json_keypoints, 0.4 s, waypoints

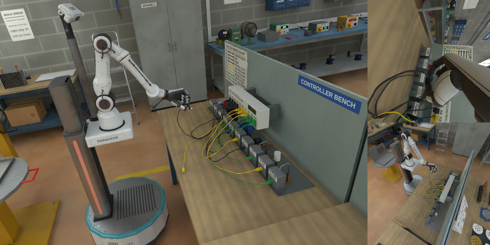R 600 -6 168, 66 -42 -62, 55 84 1, 1, tips 24 51 154, 31 82 158, 9 64 89, -15 62 79, -31 60 72. Base. Camera 284 -1569 912, 14 87 -47, 97 -22 -11
{"arm": {"points": [520.8, 45.2, 242.2, 594.5, -14.4, 167.9, 605.8, 2.9, 168.1], "thumb": [23.5, 51.0, 154.3], "index": [31.1, 81.8, 157.5], "middle": [8.8, 64.3, 89.0], "ring": [-14.8, 61.6, 78.8], "little": [-31.5, 59.7, 71.5]}, "base": [0.0, 0.0, 0.000]}

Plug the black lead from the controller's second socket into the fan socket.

{"arm": {"points": [521.6, 180.3, 232.5, 610.1, 151.5, 156.1, 614.5, 171.1, 156.3], "thumb": [30.5, 72.0, 143.3], "index": [29.4, 62.1, 145.8], "middle": [8.8, 64.3, 88.4], "ring": [-14.3, 62.2, 77.9], "little": [-31.4, 60.3, 71.1]}, "base": [0.1, 0.0, 0.000]}
